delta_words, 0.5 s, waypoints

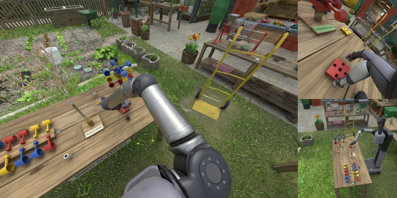R -185 608 430, -14 98 15, 75 0 66, 72, tips 13 -3 105, 20 82 106, 5 82 105, -9 34 56. Base. Head -33 50. Camera 646, 0 77 64, 100 0 0

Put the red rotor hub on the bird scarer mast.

R left 2 down 21 away 1 tipaway 0 close 5t500502500i500499500m500498500r501500500 E501500
